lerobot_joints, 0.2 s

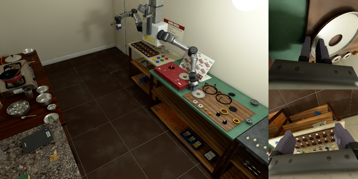R joints 69 124 -63 132 105 -89 28, 199 -530 1138, 0 0 -100, -29 -96 0, 94. L joints 126 116 -146 72 61 -50 147, 166 830 810, 7 37 -93, 16 91 37, 16. Torso joints 371. Base. Camera 1771 1627 2165, -51 -59 -63, -75 66 -1
{"right_j1.pos": 68.5, "right_j2.pos": 123.7, "right_j3.pos": -62.9, "right_j4.pos": 131.9, "right_j5.pos": 104.7, "right_j6.pos": -88.6, "right_j7.pos": 27.7, "right_grip.pos": 100, "left_j1.pos": 125.9, "left_j2.pos": 116.4, "left_j3.pos": -146.5, "left_j4.pos": 72.3, "left_j5.pos": 61.3, "left_j6.pos": -49.5, "left_j7.pos": 146.7, "left_grip.pos": 18, "t1.pos": 371.4, "forward.pos": 0.0, "left.pos": 0.0, "turn_left.pos": 0.0}

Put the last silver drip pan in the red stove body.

{"right_j1.pos": 68.5, "right_j2.pos": 123.7, "right_j3.pos": -62.9, "right_j4.pos": 131.9, "right_j5.pos": 104.7, "right_j6.pos": -88.6, "right_j7.pos": 27.7, "right_grip.pos": 100, "left_j1.pos": 125.9, "left_j2.pos": 116.4, "left_j3.pos": -146.5, "left_j4.pos": 72.3, "left_j5.pos": 61.4, "left_j6.pos": -49.5, "left_j7.pos": 146.6, "left_grip.pos": 0, "t1.pos": 371.4, "forward.pos": 0.0, "left.pos": 0.1, "turn_left.pos": 0.0}
